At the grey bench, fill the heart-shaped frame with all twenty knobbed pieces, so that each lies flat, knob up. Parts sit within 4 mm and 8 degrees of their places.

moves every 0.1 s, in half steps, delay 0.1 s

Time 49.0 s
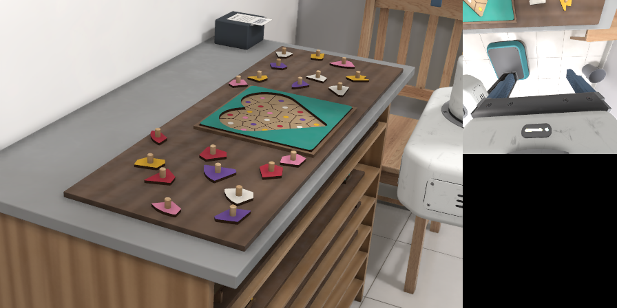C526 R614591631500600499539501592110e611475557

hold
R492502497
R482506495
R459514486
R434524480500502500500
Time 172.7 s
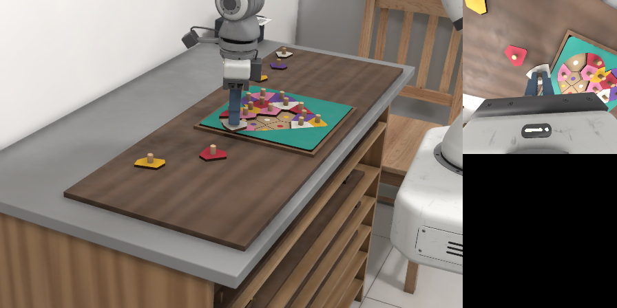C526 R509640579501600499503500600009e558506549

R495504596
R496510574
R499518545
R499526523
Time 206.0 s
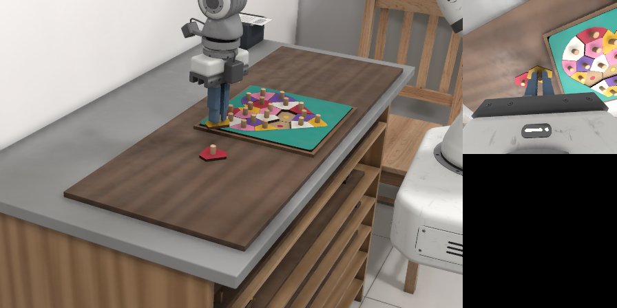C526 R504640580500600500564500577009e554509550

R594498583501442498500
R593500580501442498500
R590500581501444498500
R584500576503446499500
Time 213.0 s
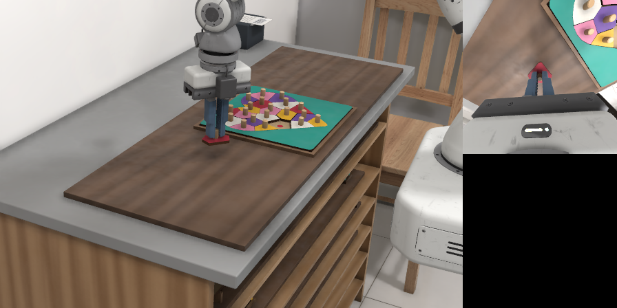C526 R502641565500600500588500547009e554507544

R567496569500434500500
R577498579500422500500
R582500582501418498500
R581500584501418498500
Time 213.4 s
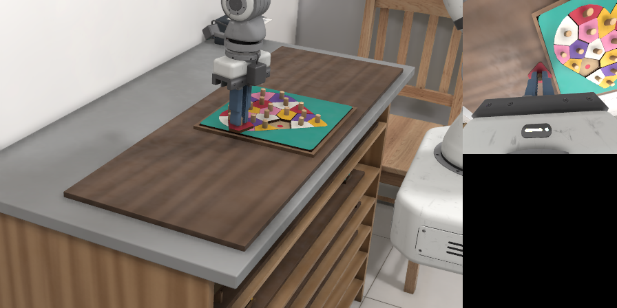C526 R514640577500600499561500579009e561505550

R575500578503422499500
R564504565503436499500
R548508550501450498500
R529518532501468498500
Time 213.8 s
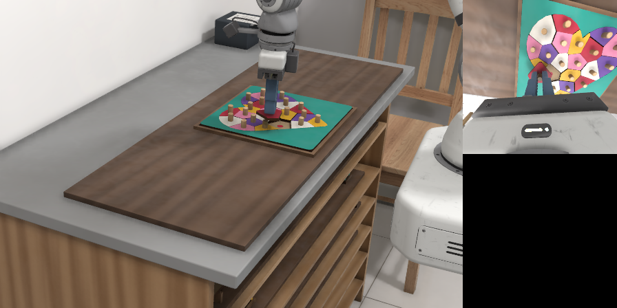C526 R529640592500600500514500599009e568503558

R515526517500484500500
R505526506500494500500
R502518501
R500510500
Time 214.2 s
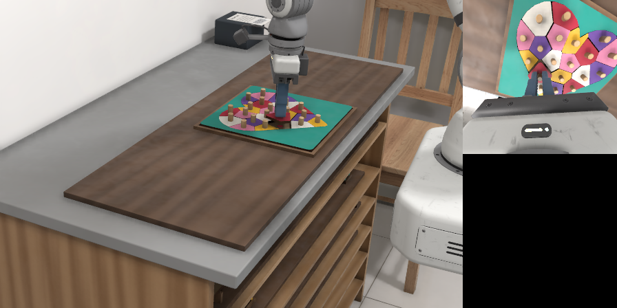C526 R533644597500600499499501600009e568506562

hold
hold
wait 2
R500502500
R500504500
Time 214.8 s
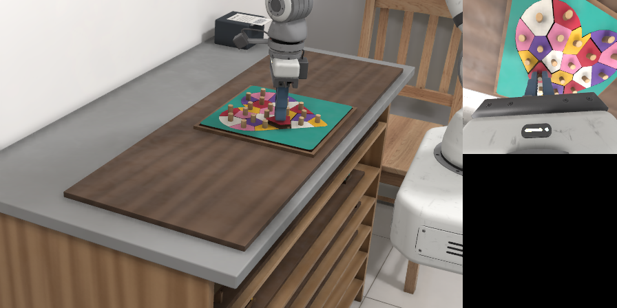C526 R533645597500600500499500600009e567506563

R500506500
R500506500
R500506500
R500506500
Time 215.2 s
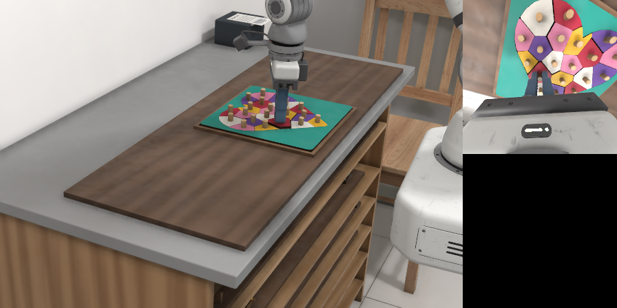C526 R533646597500600500499500600009e567507563

R501506498
R501504498
R500502500
hold
